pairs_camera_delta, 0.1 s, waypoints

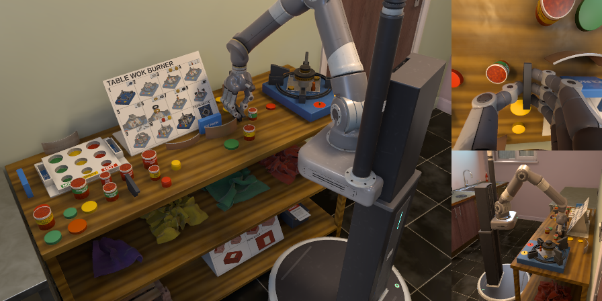R 50 -172 1817, -1 82 58, -86 29 -42, 9, tips 0 -17 175, 30 15 178, 0 15 178, -30 15 178. Base. Camera 1010, -4 -80 -60

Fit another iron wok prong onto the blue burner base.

position x=+1 y=-26 z=-18 rotation rx=-0.1 ry=-0.1 rz=+0.3 grip=-9 thumb thumb_x=+0 thumb_y=+12 thumb_z=-5 index index_x=+0 index_y=-6 index_z=-2 middle middle_x=+0 middle_y=-7 middle_z=-2 ring ring_x=+0 ring_y=-6 ring_z=-2 | base forward=+0 left=+0 turn_left=+0.0
